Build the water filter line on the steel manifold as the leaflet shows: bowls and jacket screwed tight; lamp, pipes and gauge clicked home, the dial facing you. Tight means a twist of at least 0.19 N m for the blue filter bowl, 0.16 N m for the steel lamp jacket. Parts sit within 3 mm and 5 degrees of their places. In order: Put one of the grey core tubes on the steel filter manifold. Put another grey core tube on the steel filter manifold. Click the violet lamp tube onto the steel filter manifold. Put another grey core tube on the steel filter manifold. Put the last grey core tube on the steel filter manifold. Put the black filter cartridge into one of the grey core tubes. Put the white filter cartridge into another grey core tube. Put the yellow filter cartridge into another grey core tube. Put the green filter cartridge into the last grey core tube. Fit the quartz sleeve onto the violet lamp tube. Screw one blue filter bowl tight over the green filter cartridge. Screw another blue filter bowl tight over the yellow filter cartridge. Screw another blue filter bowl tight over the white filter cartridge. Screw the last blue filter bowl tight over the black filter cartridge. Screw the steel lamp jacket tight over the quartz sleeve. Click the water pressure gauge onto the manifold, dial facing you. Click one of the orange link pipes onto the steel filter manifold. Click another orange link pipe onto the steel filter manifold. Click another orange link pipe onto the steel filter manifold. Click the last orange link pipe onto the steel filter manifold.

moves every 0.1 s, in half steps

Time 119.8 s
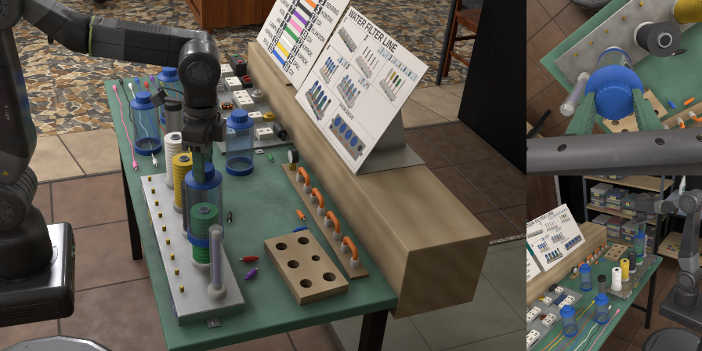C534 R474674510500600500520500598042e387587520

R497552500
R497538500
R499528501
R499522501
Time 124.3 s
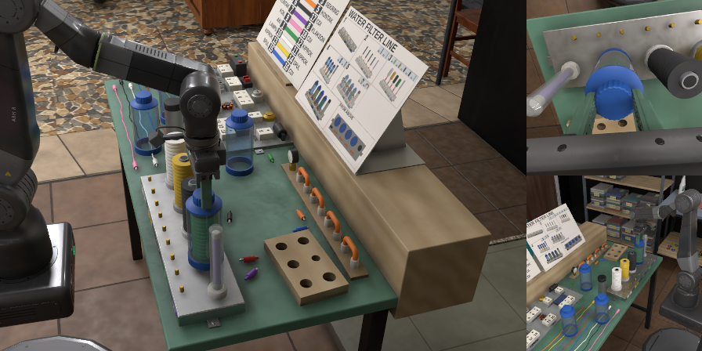C534 R474688510500600500472500596052e392588520

hold
R499500501500492500500
R499500501500452500500
R499500501500412500500
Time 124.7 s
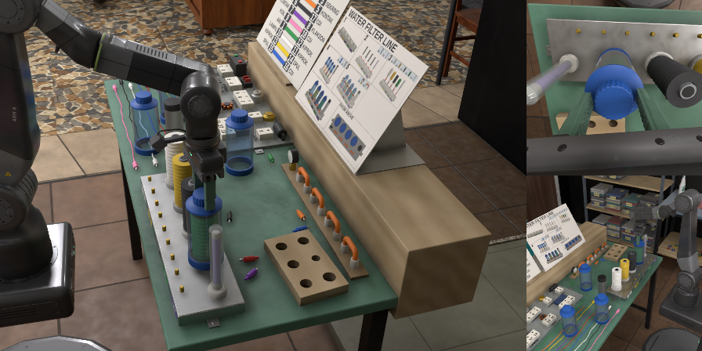C534 R474688510500600500449500586053e392588520

R497500500500394500500
R497498500500390500500
R499498501500390500500
R499498501500392500500
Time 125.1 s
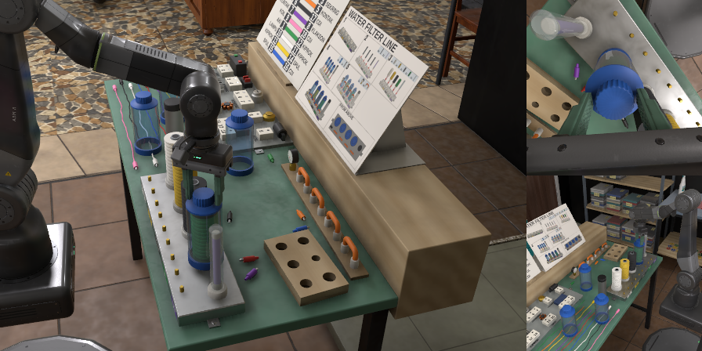C534 R474688510500600500402500520053e392588520

R497500500500392500500
R499500499500390500500
R500498500500390500500
R499498501500390500500
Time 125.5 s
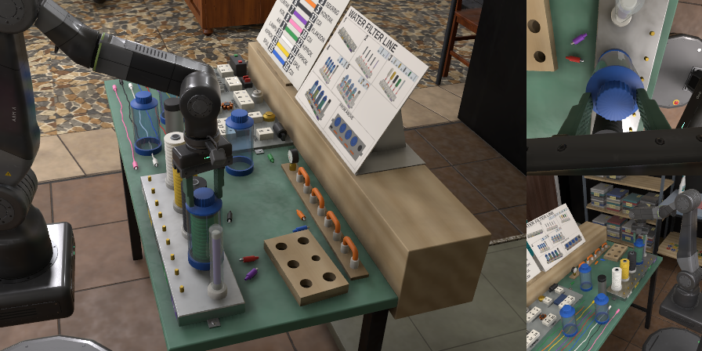C534 R474688510500600500419500441053e392588520

R497498500500390500500
R497500500500392500500
R500500500500392500500
R500498500500390500500
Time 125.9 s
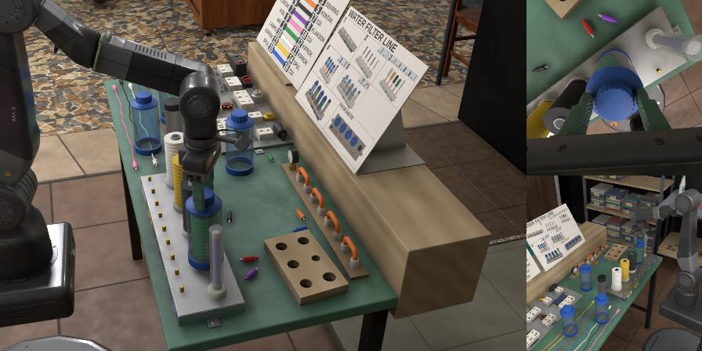C534 R474688510500600500490500401053e392588520

R497498500500390500500
R497500500500390500500
R497500500500390500500
R500498500500392500500
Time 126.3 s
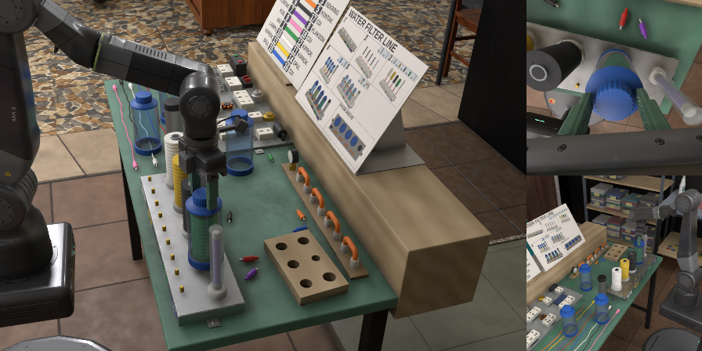C534 R474688510500600501567501426053e392588520

R500498500500392500500
R499500501500390500500
R497500500500390500500
R497500500500390500500
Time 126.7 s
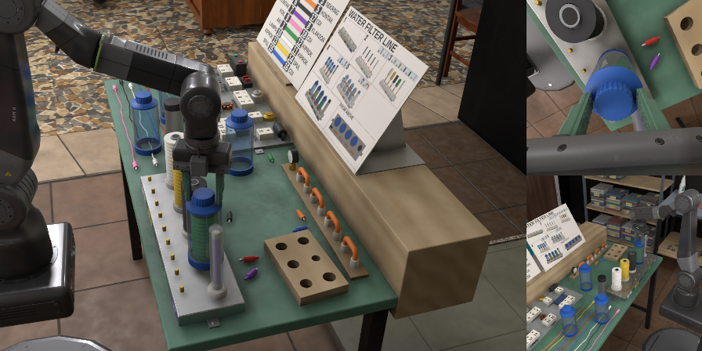C534 R474688510499600500600501500053e392588520

R500498500500390500500
R500498500500390500500
R497500500500392500500
R497500500500392500500
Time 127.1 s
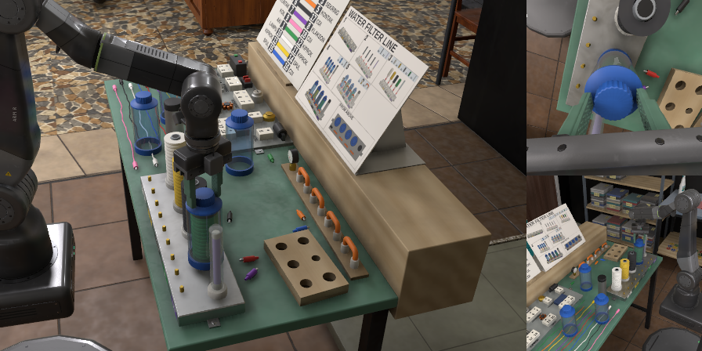C534 R474688510499600500567501574053e392588520

R499498501501390499500
R499498501501398499500
R497500500500438500500
R500500500500478500500
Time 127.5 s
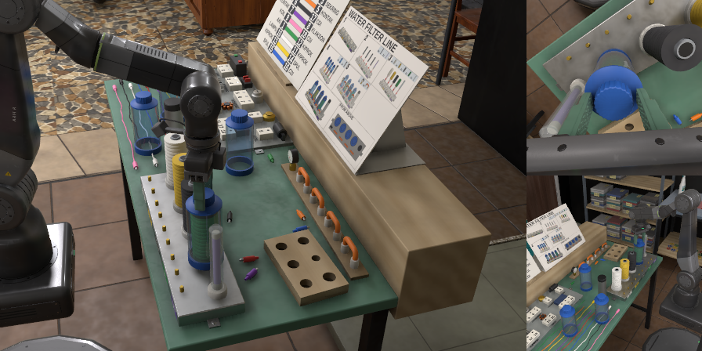C534 R474688510499600500514500599053e392588520

hold
R497498500500500500485
R497498500
hold
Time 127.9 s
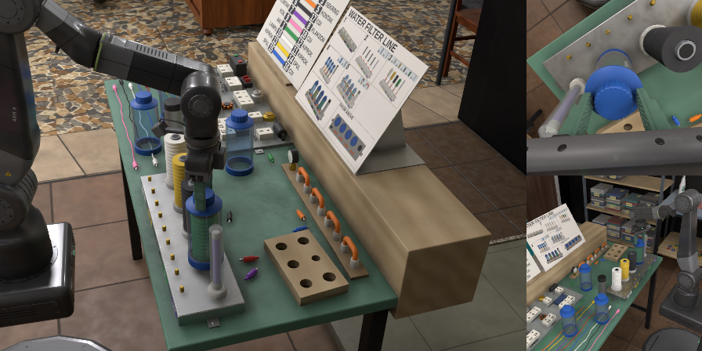C534 R474688510499600500513500599053e392588520

hold
hold
hold
R499500501500508500500
R499500501500548500495
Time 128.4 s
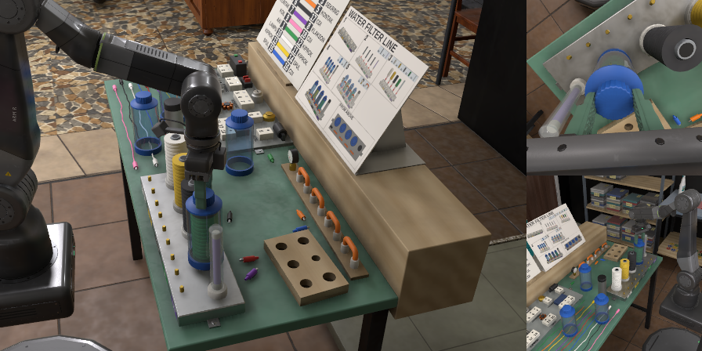C534 R474688510499600500516500599043e392588520

R499500501500588500500
R499500501500606500500
R499500501500608500500
R499500501500608500500
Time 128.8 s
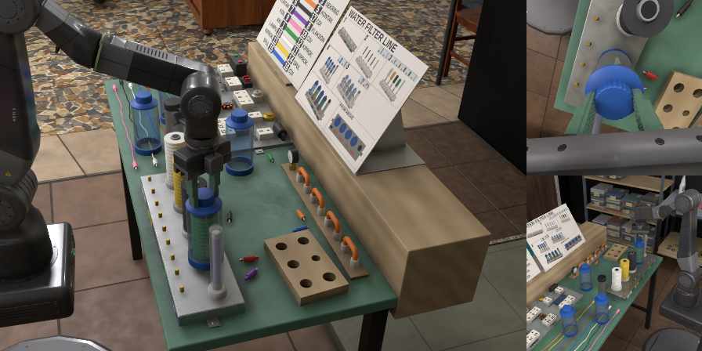C534 R474688510499600500578500562043e392588520

R499500501500610500500
R500500503500610500500
R500500503500610500500
R500500503500610500500
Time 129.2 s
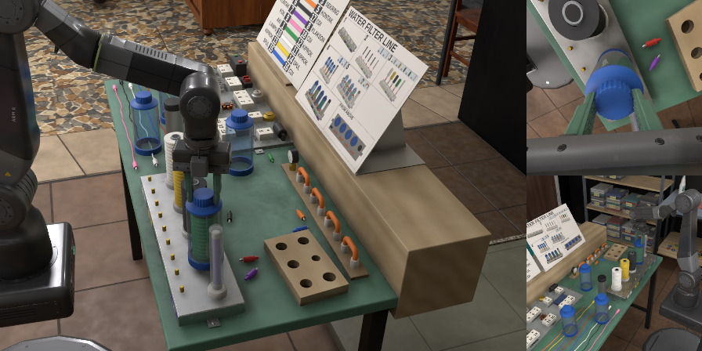C534 R474688510500600501599500483043e392588520

R500500503500610500500
R500500503500608500500
R501500501500608500500
R501500501500610500500
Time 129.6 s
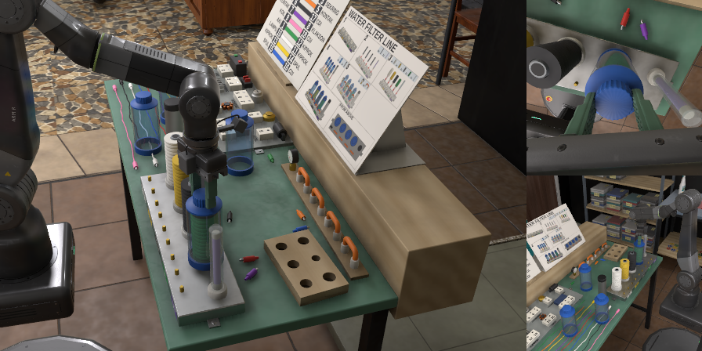C534 R474688510500600500554500416043e392588520

R501500501500610500500
R501500501500610500500
R501500501499610499500
R501500501499608499500
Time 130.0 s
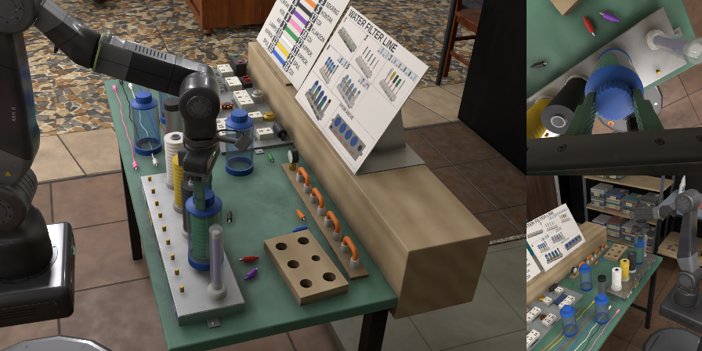C534 R474688510500600500473500404043e392588520

R501500501499608499500
R501500501500610500500
R500500500500610500500
R500500500500610500500
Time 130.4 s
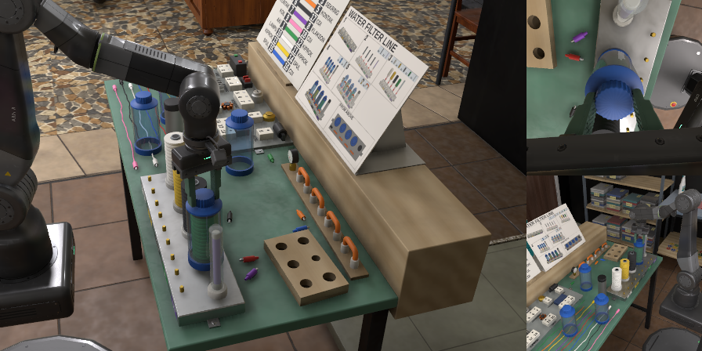C534 R474688510500600500411500455043e392588520

R500500500500610500500
R500500500500608500500
R500500500500608500500
R500500500500610500500
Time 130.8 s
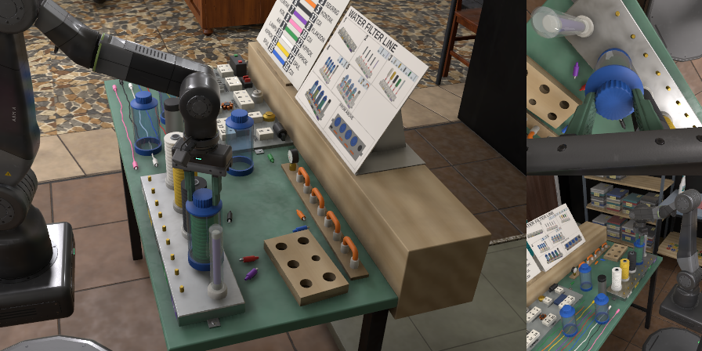C534 R474689510500600500407500536043e392588520

R500500500500610500500
R500500500500610500500
R500500500500602500500
R499500501500562500500
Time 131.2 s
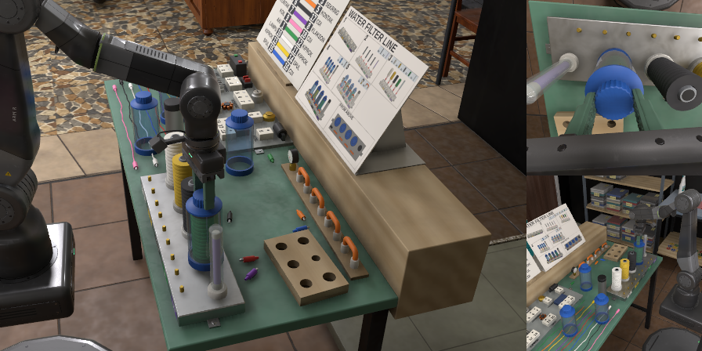C534 R474689510500600500463500593043e392588520

R499500501500522500500
hold
hold
R499500501500500500511
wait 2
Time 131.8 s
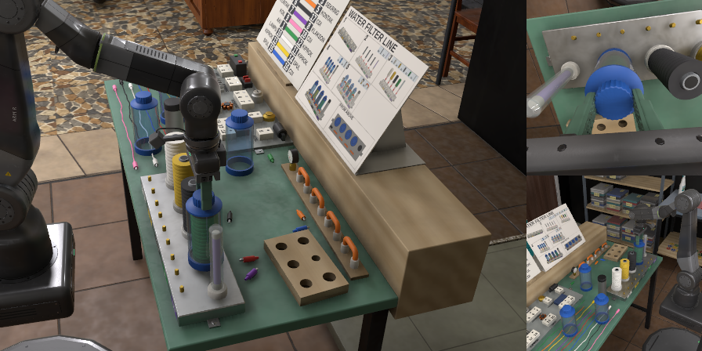C534 R474689510500600500472500596043e392588520

hold
hold
hold
R499498499500492500500
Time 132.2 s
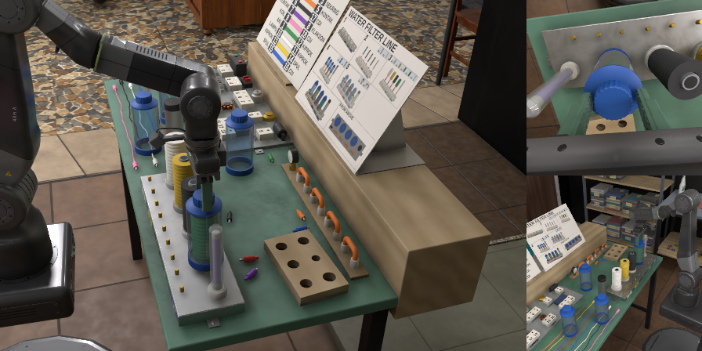C534 R474689510500600500471500596054e392588520

R499498499500452500500
R500498500500412500500
R499500501500394500500
R497500500500390500500
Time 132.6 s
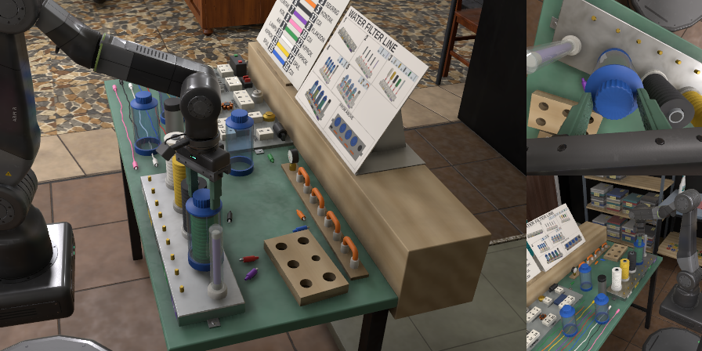C534 R474689510500600500419500558054e392588520

R499498499500390500500
R500498500500392500500
R499500501500392500500
R499500501500390500500
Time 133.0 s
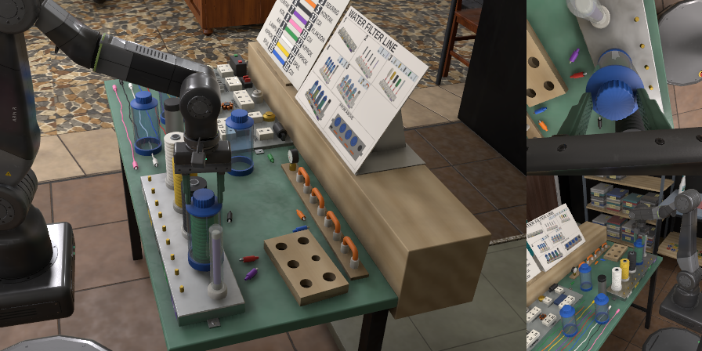C534 R474689510500600500402500479054e392588520

R497498500500390500500
R499498499500390500500
R500500500500390500500
R499500501500392500500
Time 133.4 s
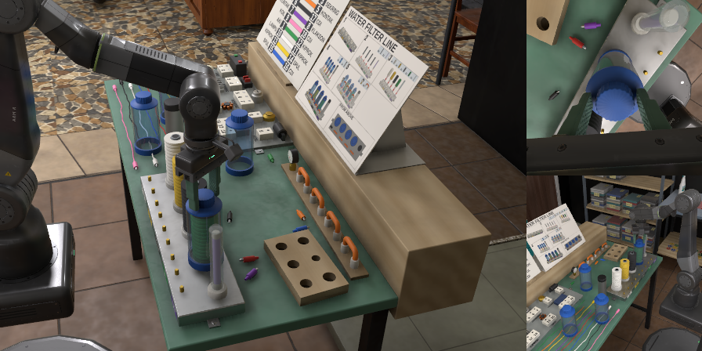C534 R474689510501600500451500413054e392588520

R499498501500392500500
R497498500500390500500
R497500500500390500500
R499500501500390500500
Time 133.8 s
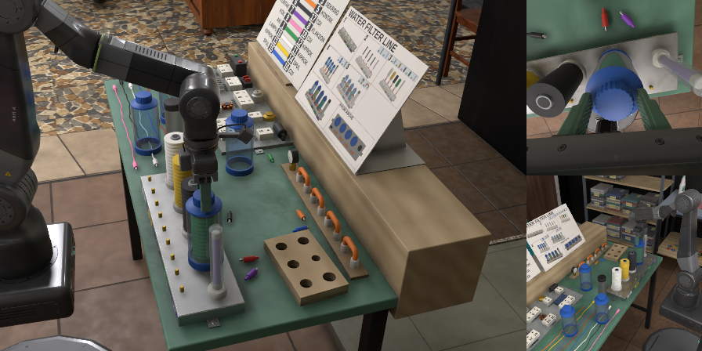C534 R474689510500600501531501405054e392588520

R500498500500390500500
R500498500500392500500
R497500500500392500500
R497500500499390499500
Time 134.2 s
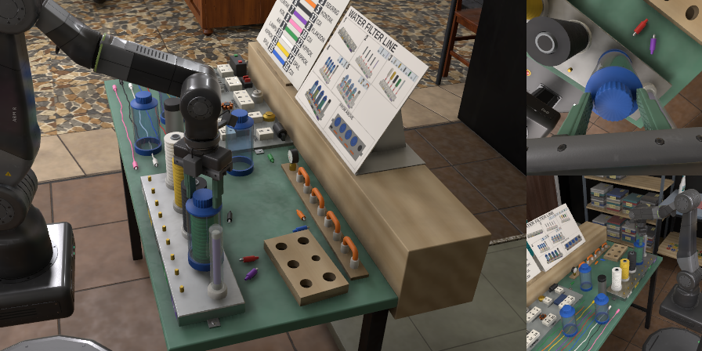C534 R474689510500600501591501460054e392588520

R497500500499390499500
R499498501500390500500
R500498500500390500500
R500500500500390500500
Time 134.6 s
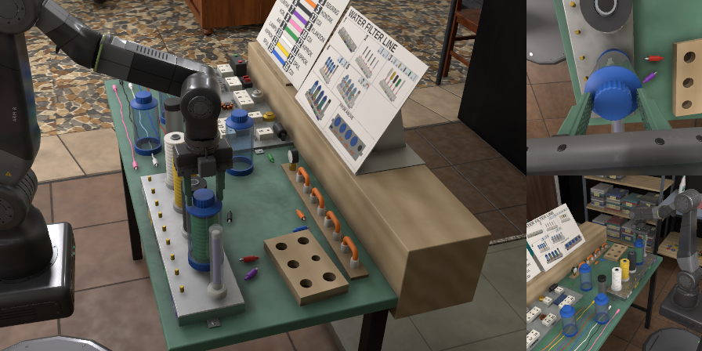C534 R474689510500600500591500541054e392588520

R497500500500392500500
R497498500500392500500
R497498500500390500500
R500500500500398500500
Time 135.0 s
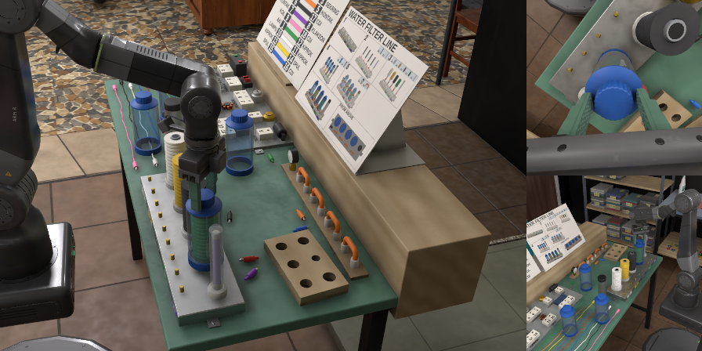C534 R474689510499600500531501595054e392588520

R500500500500438500500
R499498501500478500500
hold
R499500499501500499485
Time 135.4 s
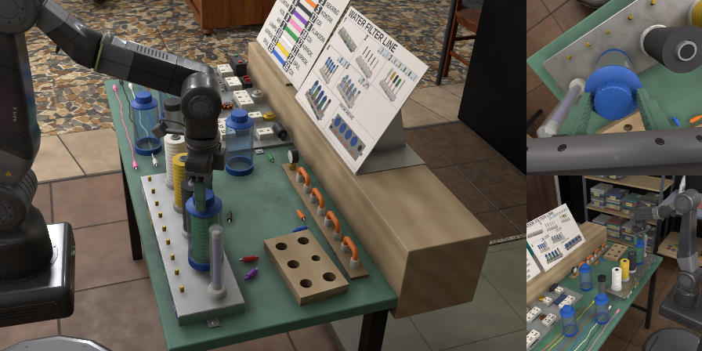C534 R474689510499600500513500599054e392588520

R499500499
hold
R499498501
hold
hold
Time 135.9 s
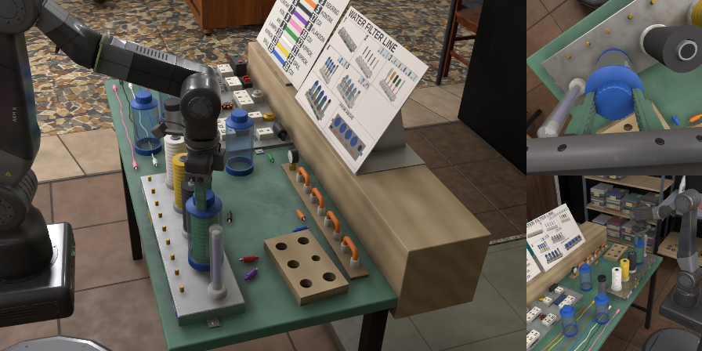C534 R474689510500600500513500599043e392588520

R499498501500508500495
R499500501500546500500
R499500501500588500500
R499500501500606500500
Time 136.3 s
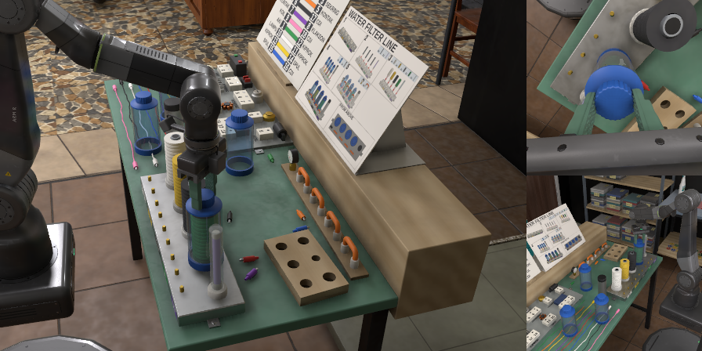C534 R474689510500600500555500583043e392588520

R499500501500610500500
R499500501500610500500
R499500501500608500500
R500500503500608500500
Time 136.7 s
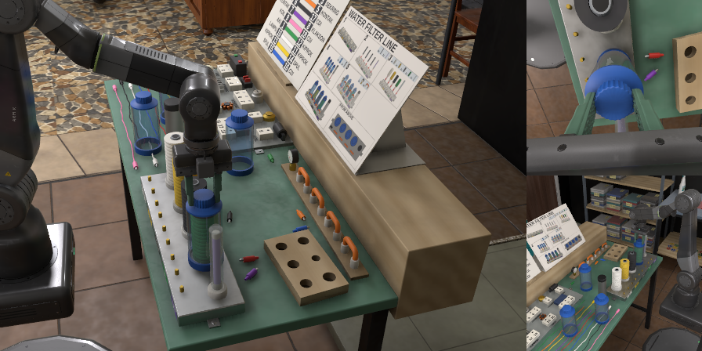C534 R474689510500600500599500515043e392588520

R500500503500610500500
R500500503500610500500
R500500503500610500500
R500500503500610500500
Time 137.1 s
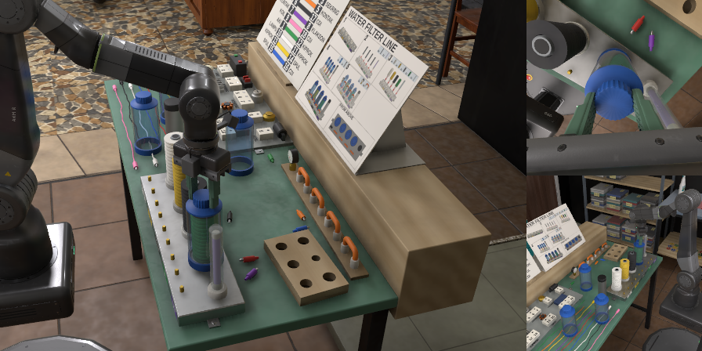C534 R474689510500600500577500436043e392588520

R501500501500608500500
R501500501501608499500
R501500501501610499500
R501500501501610499500
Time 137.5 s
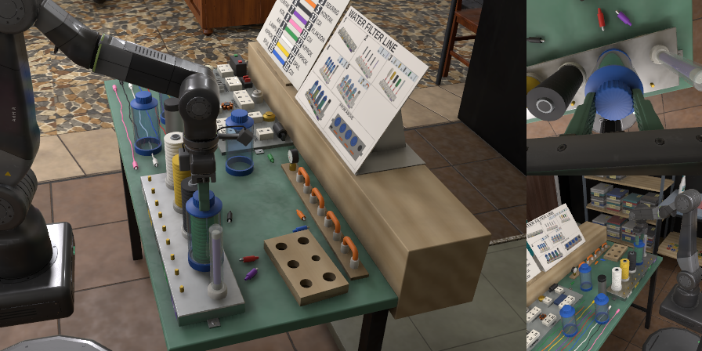C534 R474689510500600500505500400043e392588520

R501500501501608499500
R501500501501608499500
R501500501501610499500
R501500501501610499500
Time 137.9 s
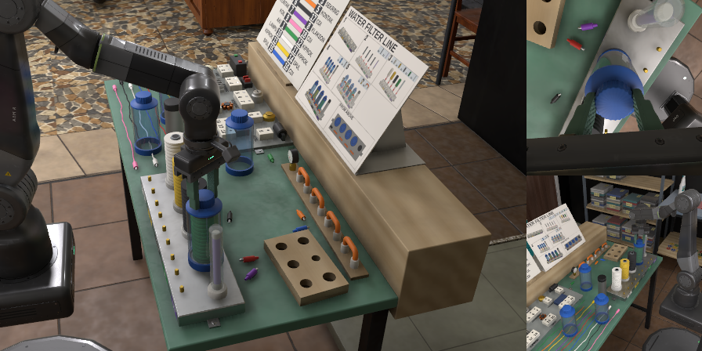C534 R474689510500600500429500429043e392588520

R501500501500610500500
R500500500500610500500
R500500500499608499500
R500500500499608499500
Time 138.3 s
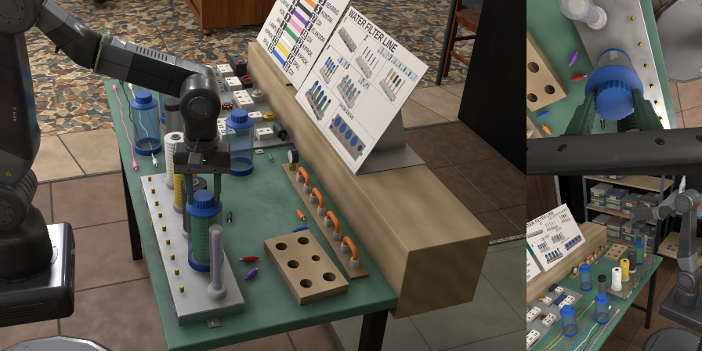C534 R474689510500600499400500505043e392588520

R500500500500610500500
R500500500501610499500
R500500500500610500500
R500500500499610499500
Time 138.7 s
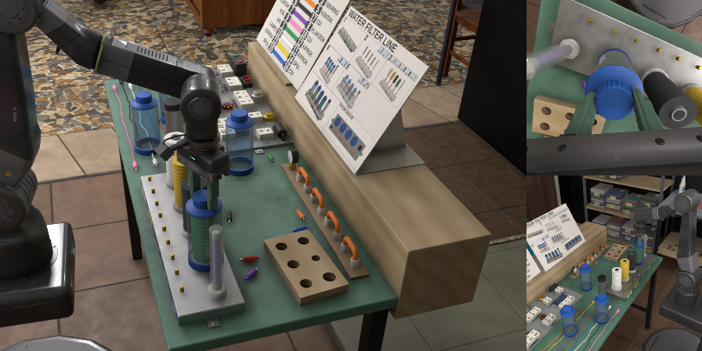C534 R474689510499600500437500578043e393588520

R500500500499602499500
R500500500499562499500
R499498501499520499500
hold
